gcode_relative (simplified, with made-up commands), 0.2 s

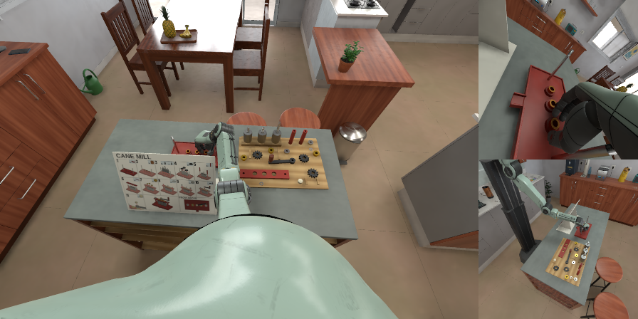R 691 309 49, 5 1 -100, 37 93 3, 30, tips 20 32 148, 31 80 150, 8 82 149, -14 50 76. Base. Head 11 56. Camera 100 14 910, 55 11 -83, 19 -98 0

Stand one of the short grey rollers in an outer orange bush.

G91 G1 X0.0 Y0.0 Z0.0 A0.0 B0.0 C0.0 S28.0
M100 (ring) 0.0 -0.8 1.4
